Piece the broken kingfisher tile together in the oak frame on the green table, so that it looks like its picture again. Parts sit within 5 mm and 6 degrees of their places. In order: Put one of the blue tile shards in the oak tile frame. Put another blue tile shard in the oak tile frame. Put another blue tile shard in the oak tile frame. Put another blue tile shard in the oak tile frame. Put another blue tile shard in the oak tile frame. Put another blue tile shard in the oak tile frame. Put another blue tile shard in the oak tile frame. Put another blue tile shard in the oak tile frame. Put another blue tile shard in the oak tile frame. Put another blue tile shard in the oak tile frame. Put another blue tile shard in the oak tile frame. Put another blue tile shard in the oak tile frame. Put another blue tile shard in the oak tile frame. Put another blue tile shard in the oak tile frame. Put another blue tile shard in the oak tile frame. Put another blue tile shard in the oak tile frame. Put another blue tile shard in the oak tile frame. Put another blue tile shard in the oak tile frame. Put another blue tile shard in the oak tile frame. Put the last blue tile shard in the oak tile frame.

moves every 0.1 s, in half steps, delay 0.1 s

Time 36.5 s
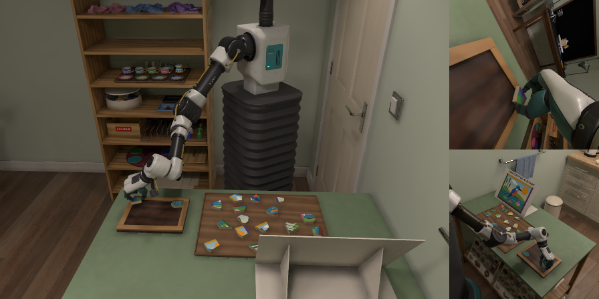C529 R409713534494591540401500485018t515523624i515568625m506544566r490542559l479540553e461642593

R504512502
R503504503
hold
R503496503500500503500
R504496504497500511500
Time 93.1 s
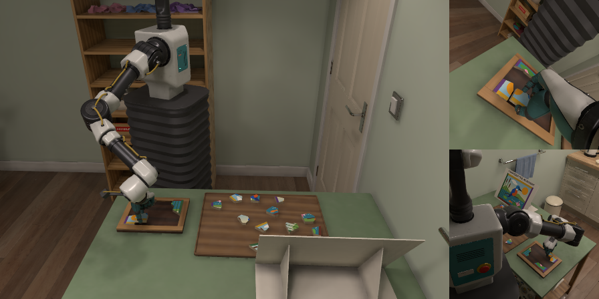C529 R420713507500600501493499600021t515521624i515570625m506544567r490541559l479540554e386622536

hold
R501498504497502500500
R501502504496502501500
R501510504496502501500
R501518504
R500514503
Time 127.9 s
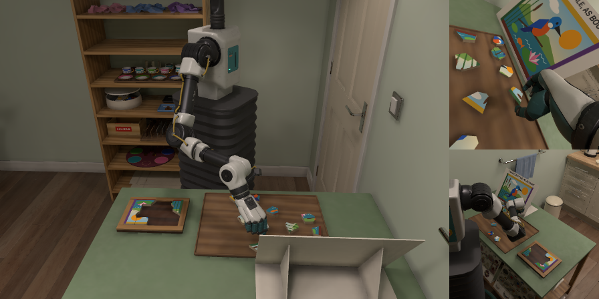C529 R526709478501600500560499420026t515519624i515575625m506544574r490540567l479539560e457655558

R518518481497524500500
R512514486497516500500
R506508495
hold
hold
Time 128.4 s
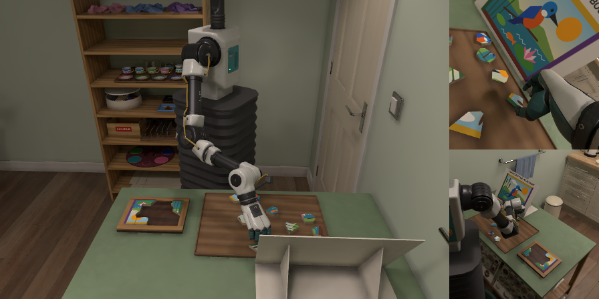C529 R530713474501600499547499412026t515519624i515575625m506544574r490540567l479539560e468657559

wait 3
R500496503
hold
hold
R500496503
hold
hold
R499510501500502500500
R497522503
R498526504
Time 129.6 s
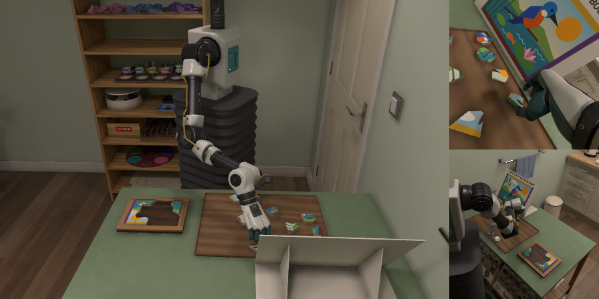C529 R529713474501600498546498411026t515519624i515575625m506544574r490540567l479539560e468657559

R500520503
R499512501
R499506501
R500502503
hold
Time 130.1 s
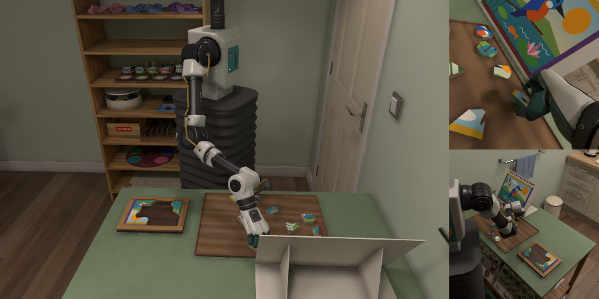C529 R529719474501600499546498411026t515519624i515575625m506544574r490540567l479539560e470658560

hold
Rt500504500i500496500
hold
Rt500504500i500496500
Rt500504500i500496500
Ri500496500
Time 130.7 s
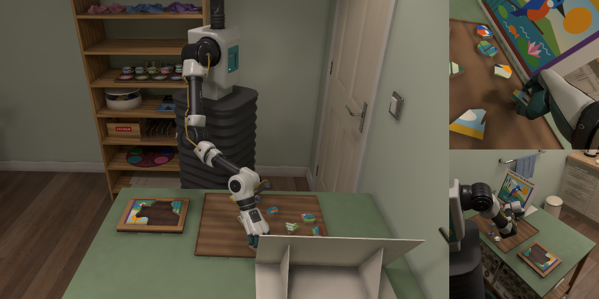C529 R529719474501600499546498411020t515523624i515571625m506543574r490540567l479539560e470658560

Rt500504500i500496500
Rt500504500i500495500
Rt500503499i500497499r500500499l500500499
Rt500503499i500496499m500500498r500500497l500500498
Rt500505499i501494499m500500497l501500497
Rm500500497r500500497
Rm500500497r500500497l501501498
hold
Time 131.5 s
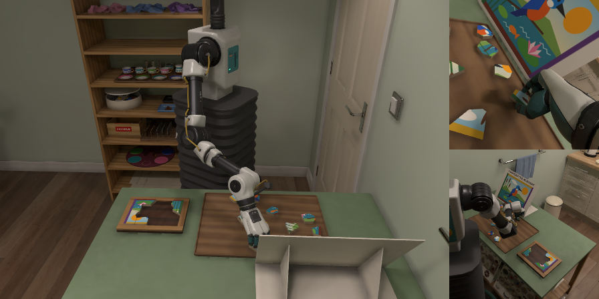C529 R529719474501600499546498411016t515525624i515568625m507544571r490540563l479539557e470658560

hold
R500484503t500506499m500500498r500501498l500500499
R500472503
R500458500l500500499
R499454501t501506499
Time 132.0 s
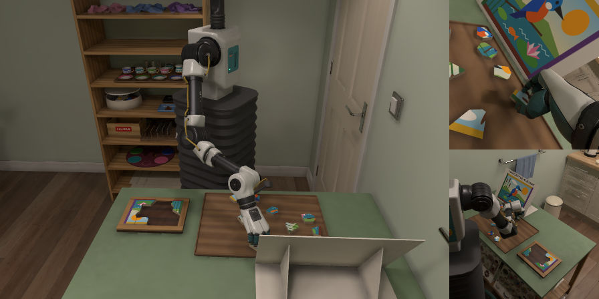C529 R529717474501600498546498411016t515525624i515568626m507544568r490541561l479540555e469658560

R488458505500508500500
R477470513500516500500m500500499
R460480518500528500500i500494499l500501499
R450482522500536500500r500501499
R441484525500540500500
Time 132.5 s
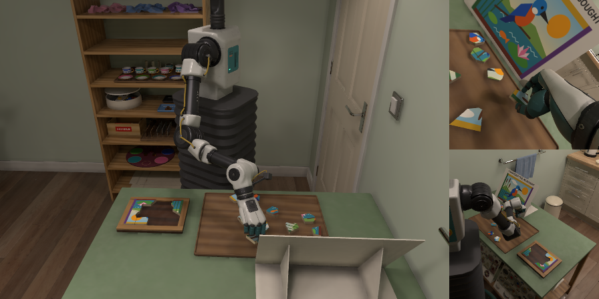C529 R523709476501600498534498406016t515525624i515568626m507544567r490541560l479540554e460657561

R442486526500540500500
R441488525500540500500
R442490526501540501500
R441490525501540501500
R444492525500540500500
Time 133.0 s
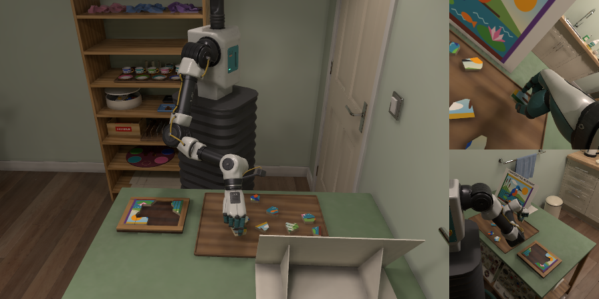C529 R509706483500600498500498400016t515525624i515568626m507544567r490542559l478541554e449657565

R443492523500540500500
R442494526501540501500
R441496525501542501500
R442498526500542503500
R444498525499540501500
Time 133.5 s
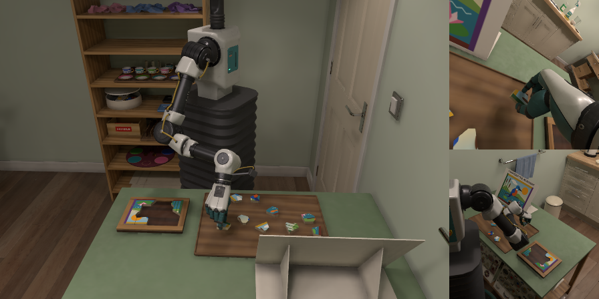C529 R494705489500600498465498406016t515525624i515568626m507544567r490542559l478541554e441654567

R442498526501540501500
R441498525501540501500
R443500523501540501500
R444502525500540500500
R444502525500540500500
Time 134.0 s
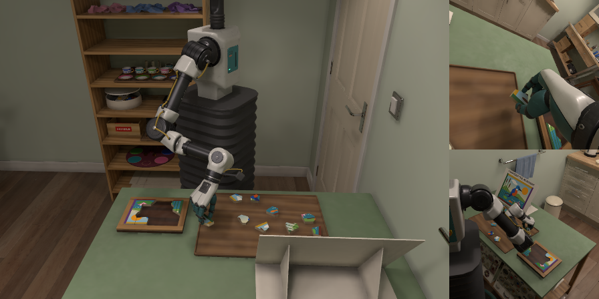C529 R481706494499600499438498422016t515525624i515568626m507544567r490542559l478541554e435651566

R442504526501540501500
R443504523501540501500
R443506523501540501500
R443506523500542500500
R444508525500542500500
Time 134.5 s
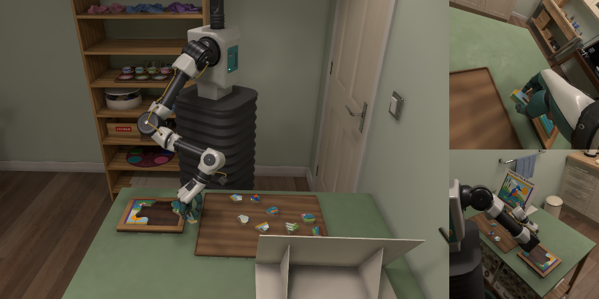C529 R466708500499600499415498447016t515525624i515568626m507544567r490542559l478541554e427645564

R445508523500540500500
R450510522501536501500t499506499m500501499
R457510518501530501500
R470510514501522501500
R480508511500516500500
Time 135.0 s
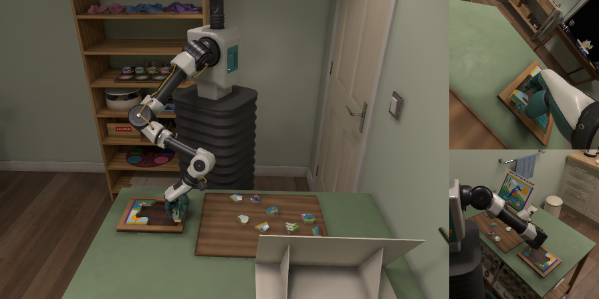C529 R452711506498600499402498479017t514525624i515568626m507544566r490542559l478541554e420635560

R490506507
hold
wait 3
R503496500
R504496499
Rt501506499i501493498
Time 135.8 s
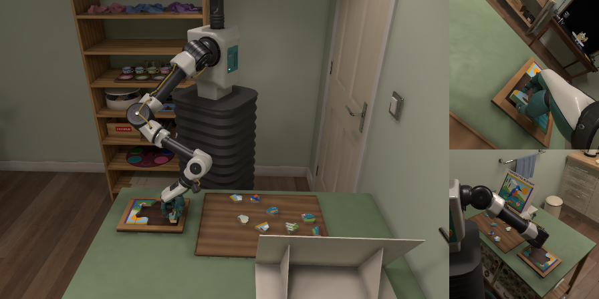C529 R450712507498600500401498484017t514525624i515568626m507545566r490542559l478541554e419634560

hold
R503498500
hold
hold
R503500500500502497500
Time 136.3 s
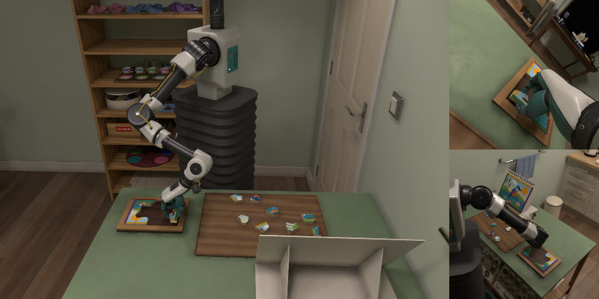C529 R450712507498600500401498484017t515525625i515568625m507545566r490542559l478541554e419635560

R503506500499504496500
R501514499
R501520501
R501514501
R501508501
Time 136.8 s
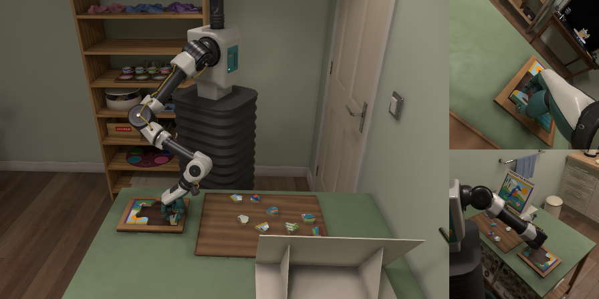C529 R450716507500600499401500486017t515525625i515568625m507545566r490542559l478541554e421638563

R504500499500500500500
hold
R504498499
R504498499
hold
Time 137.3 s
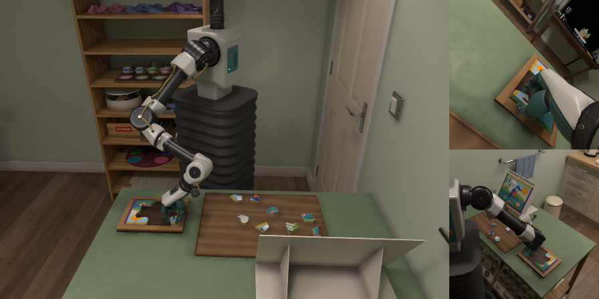C529 R451717506501600499401501486016t514525624i515568625m507545566r490542559l478541554e421639563

Rt502507499i501494499
R504498502
hold
hold
Rt501503499i500497499
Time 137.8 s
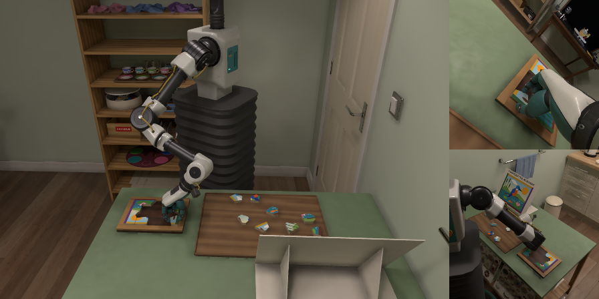C529 R451717506501600499401501486016t515526624i515569625m507545566r490542559l478541554e422639563

Rt500499500i500499500
Rt500497500i500502500
Rt500495500i500504500
Rt500494500i500505500m500500502r500499502l500499501
Rt500494500m500499505r500498503
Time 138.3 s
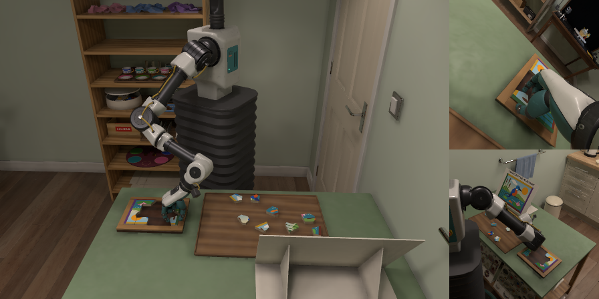C529 R451717506501600499401501486022t514522624i515573625m507545566r490541560l478541554e422639563

Rt500495500i500501500m500500506r500498503l500500502
Rt501496500m500499505r500499503l500500502
Rm499500504
Rt501499500r500500502l500500502
Rr500500502
Rl500500502
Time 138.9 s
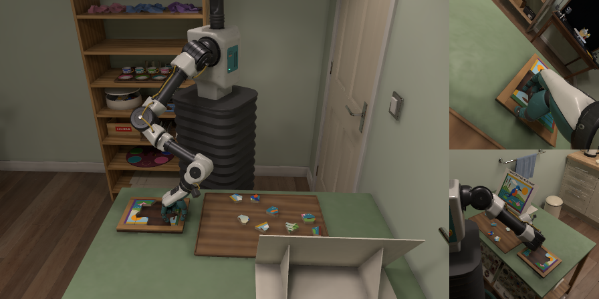C529 R451717506501600499401500486027t515517624i515574626m506544574r490540565l478540558e422639563

Rt500501501r500501502l501499502
hold
R501490499t500502501
R500480500t500502500
R501470501
R504466502500498500500t500498499i500502500
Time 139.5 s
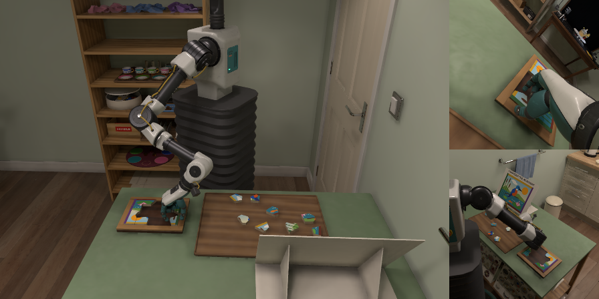C529 R451714506501600499401501486024t515519625i515574626m506544574r491540566l479539559e420635560

R514470501500492500500
R526476498500482500500i500502500
R543482499501470501500
R554484496501462501500
R561486498500460500500
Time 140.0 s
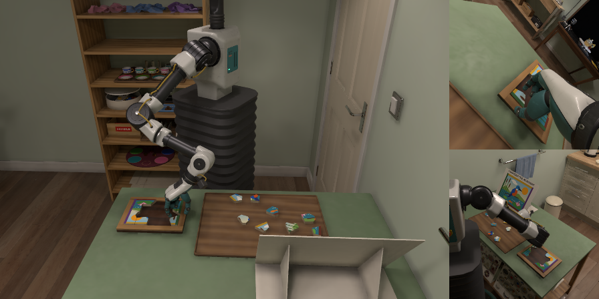C529 R458709506501600500405501468028t515517624i515576626m506544574r491540566l479539559e420636561

R561486495499458501500
R562488497499456501500
R562490497499456501500
R561492498500458500500
R560494496500458500500
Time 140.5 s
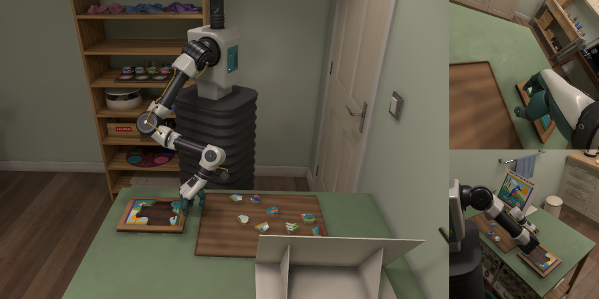C529 R472706504500600500423500436028t515517624i515576626m506544574r491540566l479539559e428648568

R561494495499456499500
R560496496499458499500
R561496498499458501500
R561496498499458501500
R561498498500456500500
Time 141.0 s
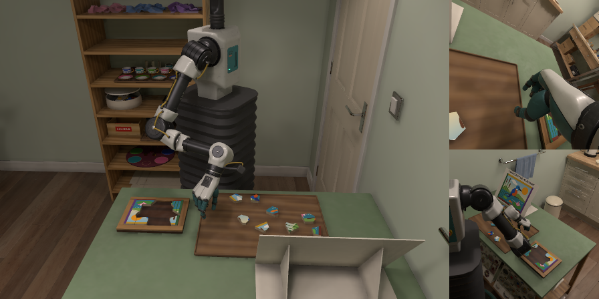C529 R487706503499600500451499413028t515517624i515576626m506544574r491540566l479539559e435655574

R560498496499456499500
R560500496499458499500
R560500496499458499500
R560500496500458500500
R561500498500456500500
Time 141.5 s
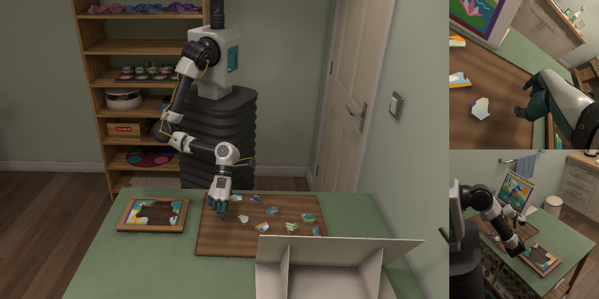C529 R502706502500600499486499401028t515517624i515576626m506544574r491540566l479539559e441659576

R561502498499458499500
R561504498499458499500
R560504496499458499500
R560504496500456500500
R560506496500456500500
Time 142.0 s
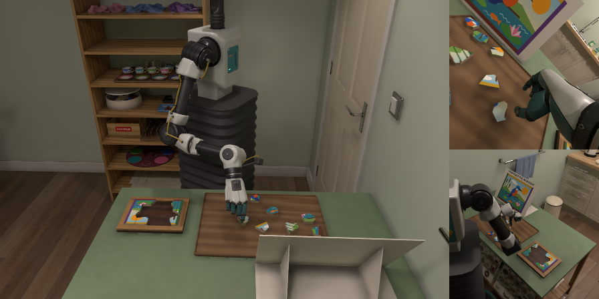C529 R516708500500600499523499403028t515517624i515576626m506544574r491540566l479539559e448661576

R560508496499458499500
R560508496499458499500
R558510498499458499500
R554510499500462500500
R545512499500468500500
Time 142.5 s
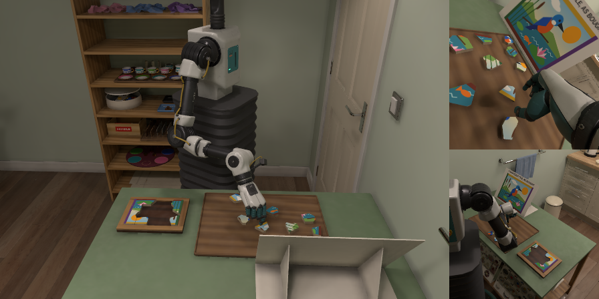C529 R529710499501600499553499415028t515517624i515576626m506544574r491540566l479539559e455662575

R534510498499476499500
R524508499499484499500
R513504502500490500500
R504500502500496500500
hold
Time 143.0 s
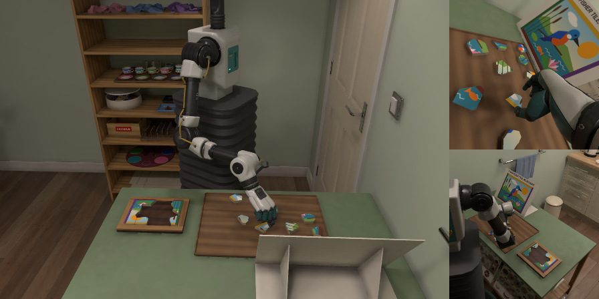C529 R536713499501600499566498425028t515517624i515576626m506544574r491540566l479539559e461663573

hold
hold
R501496501
hold
R500496503
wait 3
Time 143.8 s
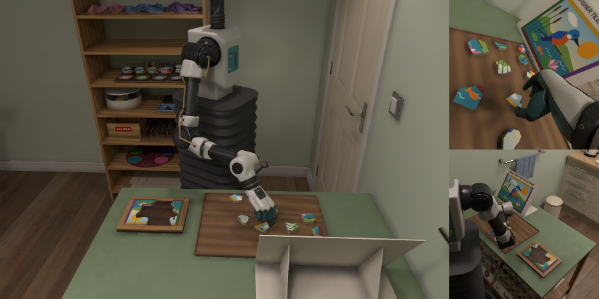C529 R535713499501600499566498425028t515517624i515576626m506544574r491540566l479539559e461663573

R501510501
R501524501
R500528503
R500520503
R500512503
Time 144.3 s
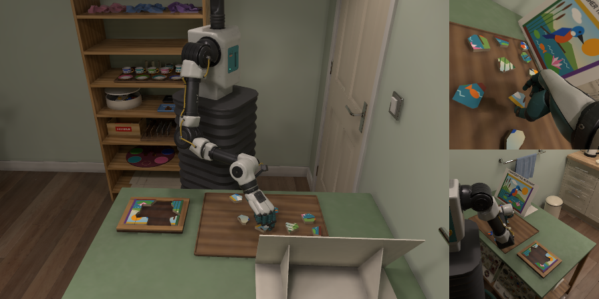C529 R535717499501600499566498425028t515517624i515576626m506544574r491540566l479539559e462663574

R501508501
hold
hold
hold
Rt500505500i500494500
hold
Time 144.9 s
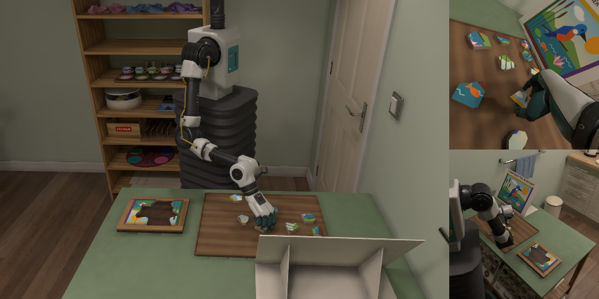C529 R536719499501600499566498425027t515517624i515576626m506544574r491540566l479539559e463664574

Rt500505500
Rt500504500i500494500
Rt500504500i500494500
Rt500499500i500498499
Rt500504499i500495498m500500499r499500499l500500499
Rm501500497r500500497l500500497
